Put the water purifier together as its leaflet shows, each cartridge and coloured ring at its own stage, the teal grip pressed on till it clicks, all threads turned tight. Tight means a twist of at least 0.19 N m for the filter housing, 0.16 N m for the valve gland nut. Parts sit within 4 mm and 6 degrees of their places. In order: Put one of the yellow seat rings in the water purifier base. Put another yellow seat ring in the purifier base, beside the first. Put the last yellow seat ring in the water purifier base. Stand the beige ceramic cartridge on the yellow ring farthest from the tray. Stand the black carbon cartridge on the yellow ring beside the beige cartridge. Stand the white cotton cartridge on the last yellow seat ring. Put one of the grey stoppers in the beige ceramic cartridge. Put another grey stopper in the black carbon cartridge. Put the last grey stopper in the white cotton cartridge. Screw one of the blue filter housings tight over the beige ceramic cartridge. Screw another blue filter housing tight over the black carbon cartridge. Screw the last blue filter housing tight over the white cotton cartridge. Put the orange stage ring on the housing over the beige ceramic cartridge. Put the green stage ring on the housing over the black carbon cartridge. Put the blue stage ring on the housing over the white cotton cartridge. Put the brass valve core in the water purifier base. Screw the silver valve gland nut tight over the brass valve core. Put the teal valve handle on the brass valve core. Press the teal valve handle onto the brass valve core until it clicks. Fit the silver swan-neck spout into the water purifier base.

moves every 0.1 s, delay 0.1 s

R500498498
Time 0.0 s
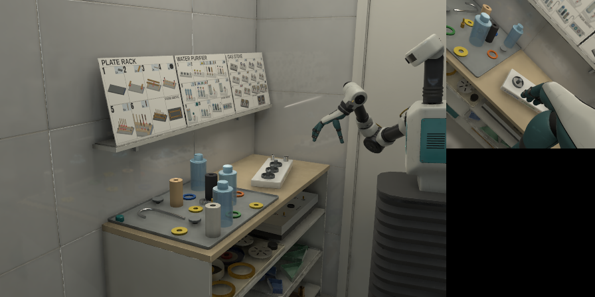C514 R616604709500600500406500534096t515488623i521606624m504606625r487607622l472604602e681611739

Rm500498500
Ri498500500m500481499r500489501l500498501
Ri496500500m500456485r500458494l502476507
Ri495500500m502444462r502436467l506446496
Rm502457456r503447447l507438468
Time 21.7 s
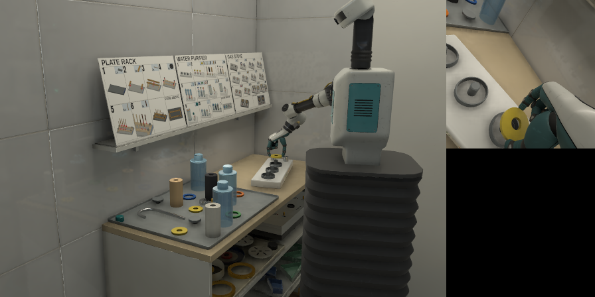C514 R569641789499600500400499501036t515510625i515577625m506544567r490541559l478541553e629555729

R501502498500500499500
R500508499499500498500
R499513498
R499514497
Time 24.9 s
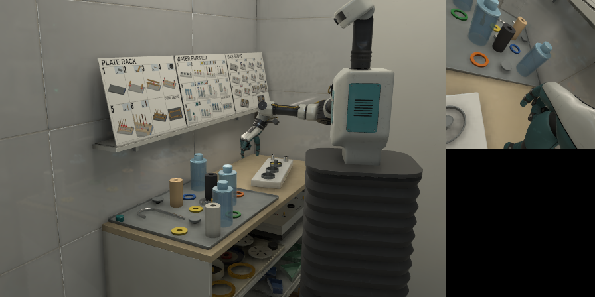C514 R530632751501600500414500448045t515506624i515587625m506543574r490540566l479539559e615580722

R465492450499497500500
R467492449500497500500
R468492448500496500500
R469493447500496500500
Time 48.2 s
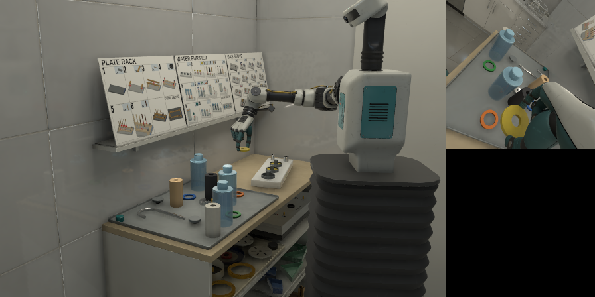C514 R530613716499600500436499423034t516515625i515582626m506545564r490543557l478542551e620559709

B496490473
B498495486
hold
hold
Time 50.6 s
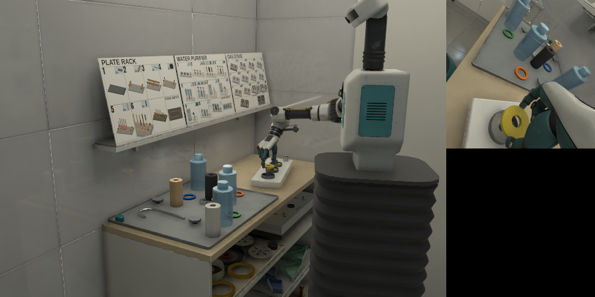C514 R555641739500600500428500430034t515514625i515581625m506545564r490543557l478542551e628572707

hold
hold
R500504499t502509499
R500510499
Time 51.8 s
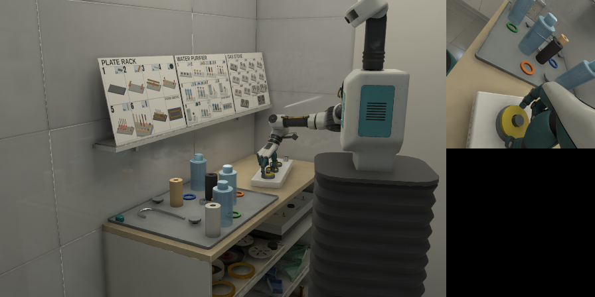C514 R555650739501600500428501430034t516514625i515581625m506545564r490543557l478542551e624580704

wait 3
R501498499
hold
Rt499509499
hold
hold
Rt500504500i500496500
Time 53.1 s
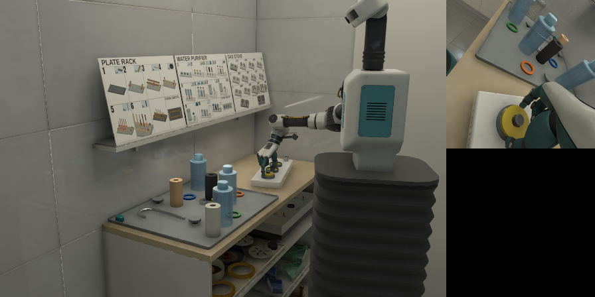C514 R555650739501600500428501430036t516513625i515583625m506545564r490543557l478542551e624580704

Rt500493500i500505500m500499505r500498503l501499504
Ri500502500m500499507r500499503l500499503
Rt500499500m500500506r500499507l501498505
R500491498t499504500i500496500m500500506r500499506l501498505
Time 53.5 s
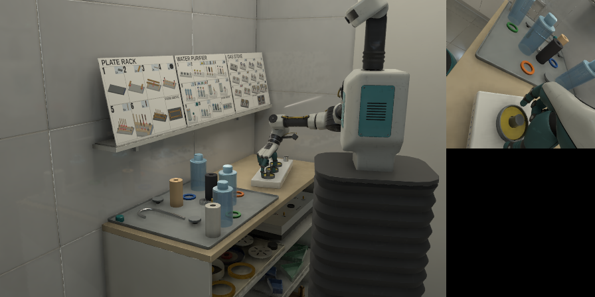C514 R555650739501600500428501430045t516506625i515588625m506544570r490541560l478541555e624580704

R499478498t500516499i501485500m500500501r500499503l501499503
R487470495500503500500t500506500i500493500m500500502r500500502l500500502
R468472489500507500500t500498500i500502500l500500501
R451480483500510501500
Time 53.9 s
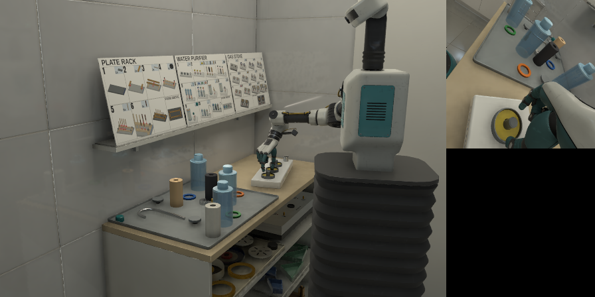C514 R552642738501600500427501432031t515515624i516578626m506544573r490540565l479539559e625576706

R443486481500511501500
R442490479500512500500
R444491476500513500500
R446490473501514500500
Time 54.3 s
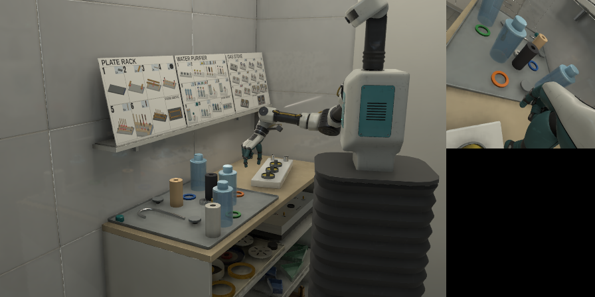C514 R530637731501600500417501444041t515509625i515585626m506544574r490541566l479539559e610587699

R448489470501515501500
R450489467501515501500
R450489465501516501500
R451489464500516500500
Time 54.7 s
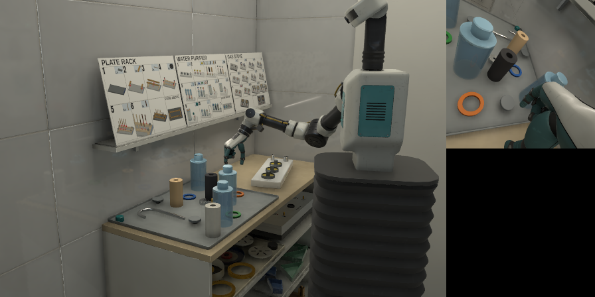C514 R509634719500600500407500462041t515509625i515585626m506544574r490541566l479539559e596596688

R452489463500516500500
R453490463501517500500
R453490461501518501500
R455491460501518501500
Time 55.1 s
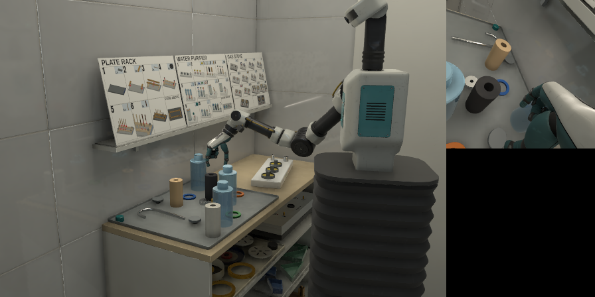C514 R490630705501600500401501485041t515509625i515585626m506544574r490541566l479539559e579600672

R456493459501518500500
R456494458501518500500
R457496456501519500500
R459499455501519500500
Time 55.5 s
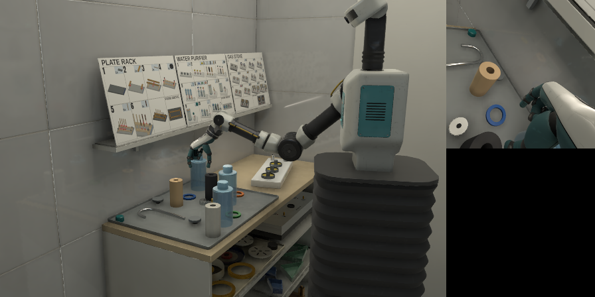C514 R472628688500600499400500510041t515509625i515585626m506544574r490541566l479539559e564598653

R460502455501520500500
R465505460501518500500
R474508468501514501500
R485508480501508501500
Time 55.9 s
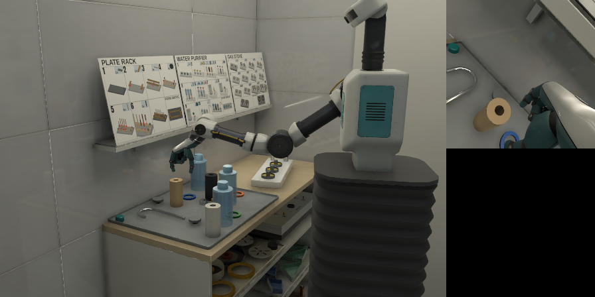C514 R456629672501600500406501535041t515509625i515585626m506544574r490541566l479539559e554590638

R494505491
R499500498500501500500
hold
hold
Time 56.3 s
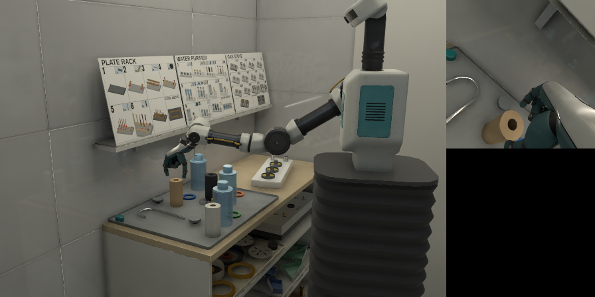C514 R453631668500600500408500539041t515509625i515585626m506544574r490541566l479539559e552588636

hold
hold
R502499499
R502499499
hold
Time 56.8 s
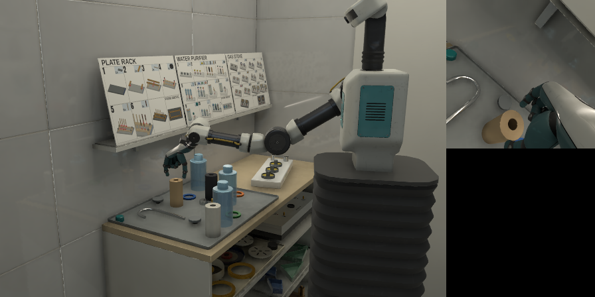C514 R454631668500600500408500539041t515509625i515585626m506544574r490541566l479539559e552589636

hold
R500503500
R500509500501500501500
R501513500
R501514499
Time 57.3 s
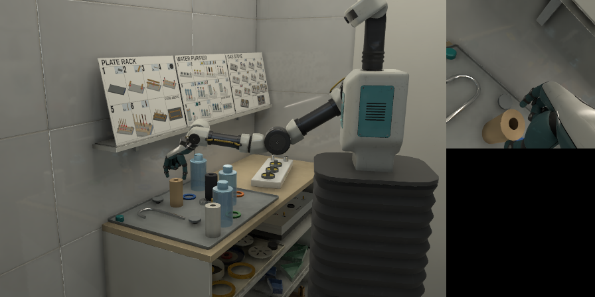C514 R453634669500600500408500539041t515509625i515585626m506544574r490541566l479539559e553589636

R501513499500500500500
R501510499
R501505499
hold
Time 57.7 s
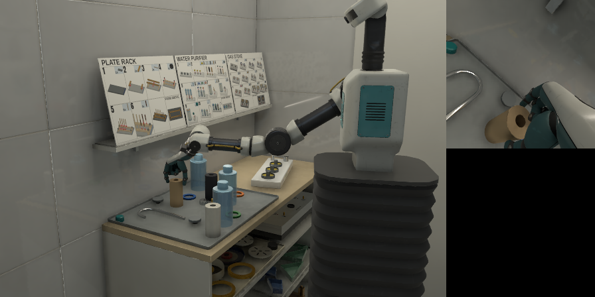C514 R453640669500600500408500539041t515509625i515585626m506544574r490541566l479539559e553589637

hold
R501498499t500505500i500495500
Rt500511500i500488500
Rt500511500
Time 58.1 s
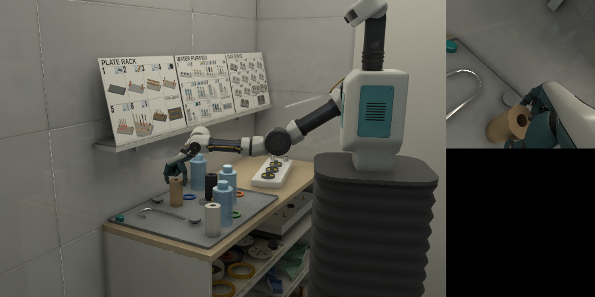C514 R454640669500600500408500539034t515513625i515580626m506544574r490541566l479539559e553589637

Rt500505500i500498500
Ri500496499m500500499
Rt501509498i501490498m500500497r500500497l500500498
Rt501513498i501485498l501500497
Rt501514498m500500497
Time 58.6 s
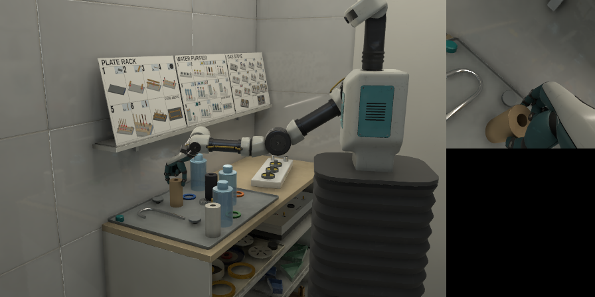C514 R454640669500600500408500539031t515515624i515578625m506544572r490541564l479539558e553589637

Rt501517497i502483497m500500497r500500497l501501497
Rm500500497
Rm500500497r500500497l500500498
Rm500500497r499500497l500500498
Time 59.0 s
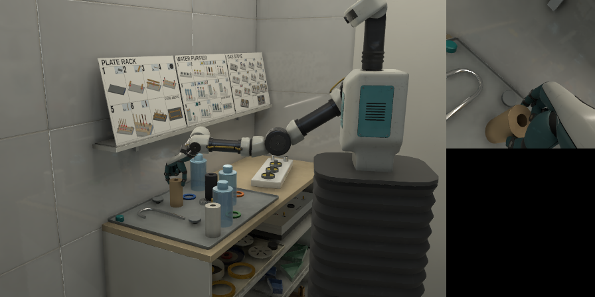C514 R453640669500600500408500539030t515515624i515577625m506544569r491541561l479540555e553589637

hold
Rm500500497r500501497l500501498
R501496499
Rm500500497r500501498l500501498
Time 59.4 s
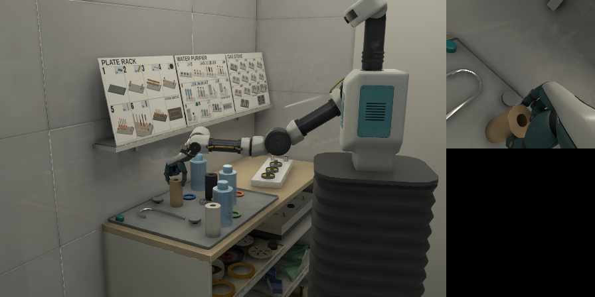C514 R453640669500600500408500539030t515515624i516577625m506544565r490541558l479540553e553589637

hold
hold
R501488499m500501499r500501499l500501499
R502477498500501500500
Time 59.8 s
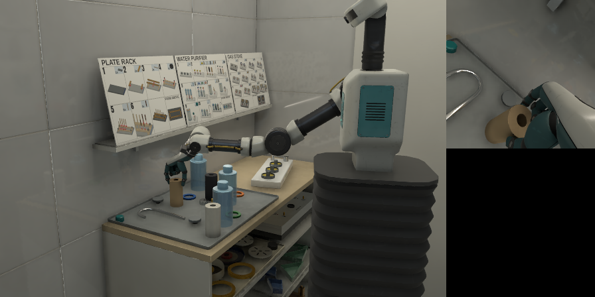C514 R454640669500600500408500539030t515515624i516577625m506544563r490541557l478541551e553589637

R508467494500505500500
R516464490500511500500
R525466490500516500500
R531468494500519500500
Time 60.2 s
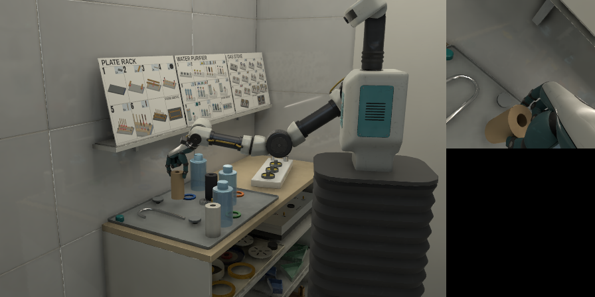C514 R457628667499600500412499548031t515515624i516577625m506545562r490542556l478542551e556593632

R535467503500520499500
R536463513501520499500
R537461523501520499500
R538464529501519499500
